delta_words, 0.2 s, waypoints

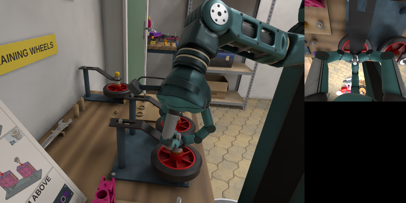R 65 252 330, 0 100 0, 52 0 85, 16, tips 0 -17 136, 14 8 136, -13 8 136. Base. Camera 329, 2 43 90, 100 -4 0

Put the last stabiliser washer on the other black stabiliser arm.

R down 1 tipaway 0 open 1t500499500i501501500m499501500 B500500500
